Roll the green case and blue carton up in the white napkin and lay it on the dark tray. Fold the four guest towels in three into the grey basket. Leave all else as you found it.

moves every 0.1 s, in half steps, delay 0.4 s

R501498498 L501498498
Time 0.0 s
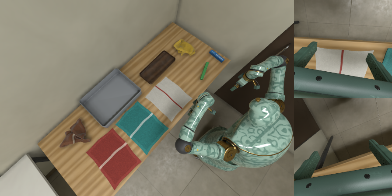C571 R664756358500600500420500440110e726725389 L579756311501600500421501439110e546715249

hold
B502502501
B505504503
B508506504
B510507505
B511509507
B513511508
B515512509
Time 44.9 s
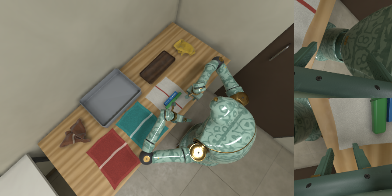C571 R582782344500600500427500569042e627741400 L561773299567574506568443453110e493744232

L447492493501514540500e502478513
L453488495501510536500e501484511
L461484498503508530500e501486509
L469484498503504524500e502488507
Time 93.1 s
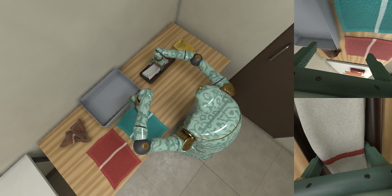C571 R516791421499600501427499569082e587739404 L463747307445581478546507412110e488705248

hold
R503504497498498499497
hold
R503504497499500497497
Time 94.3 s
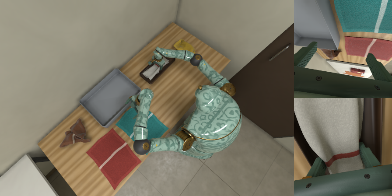C571 R516791421500600500427500569064e587739404 L463747307445581478546507412110e488705248

hold
R501504496499500497497
hold
R503504499
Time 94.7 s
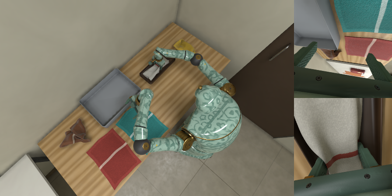C571 R516791421499600501427499569059e588739405 L463747307445581477546507412110e488705248

R503504499
hold
hold
R503494499
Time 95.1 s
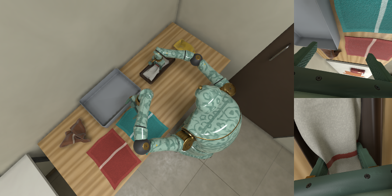C571 R516791421500600500427499569055e587739404 L463747307445581477546507412110e488705248

R503484499
R501472498
R501464498
R503464499
R503468499
R505472497
R508478496
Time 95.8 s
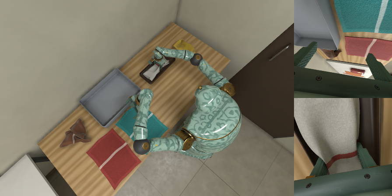C571 R517788421500600500427500569055e587737404 L463747307445581477546507412110e488705248

R518482491
R530484485
R545486477
R556486472
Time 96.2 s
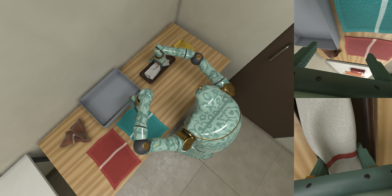C571 R517782421500600500427500569055e587733403 L463747307445581477546507412110e488705248

R563488468e567500539
R568492466
R567496469
R564496471
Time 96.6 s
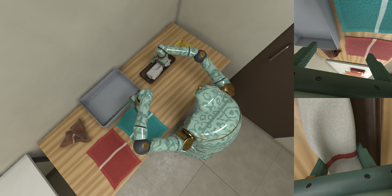C571 R523779418500600500427500569055e594731408 L463747307445581477546507412110e488705248

R562496472498500499500
R562498472
R562498472
R564498472
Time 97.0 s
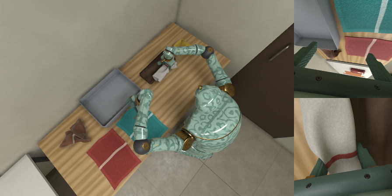C571 R536777412500600501427499569055e608731415 L463747307445581477546507412110e488705248

R565498475
R565498475
R568498474
R568498474
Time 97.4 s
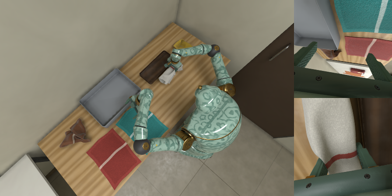C571 R549777406500600500427500569055e620731419 L463747307445581477546507412110e488705248

R569500474
R572500473
R572500473
R569500474
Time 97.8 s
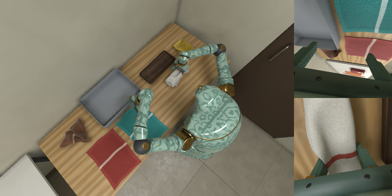C571 R563777401500600500427500569055e631732421 L463747307445581477546507412110e488705248

R557500481498500499500
R540500486
R521498492
hold
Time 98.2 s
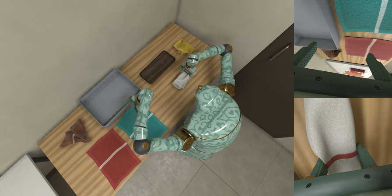C571 R577777395500600501427499569055e644734421 L463747307445581477546507412110e488705248

hold
hold
hold
hold
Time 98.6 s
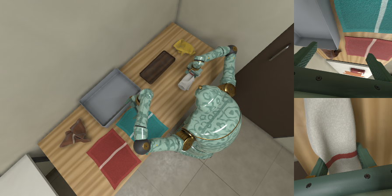C571 R586778392500600500427500569055e652735420 L463747307445581477546507412110e488705248

hold
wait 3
R499498497 B499498500
R495498496 B498497500
R492500498 B498496500
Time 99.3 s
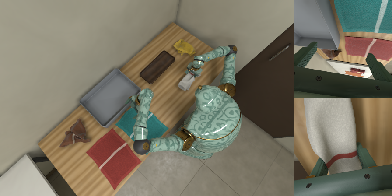C571 R586778392500600500427500569055e652735420 L463747307445581477546507412110e488705248

R489500496 B497495500
R487498496 B497494500
R487498494 B496493500
R485498493 B496492500
R483498494 B495491500
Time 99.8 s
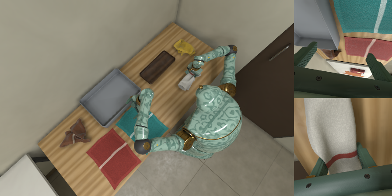C571 R586778392500600500427500569055e652735421 L465747307445581477546507412110e489705248

R481498494 B495491499
R479500493 B494490499
R475498492 B494489500
R475498492 B494488500
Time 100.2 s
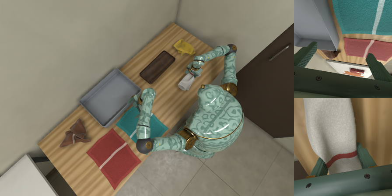C571 R586778392500600500427500569055e651734422 L468747308445581477546507412110e492705249

R473498491 B493487500
R473498491 B492486500
R471498491 B492486500
R470498490 B493486499
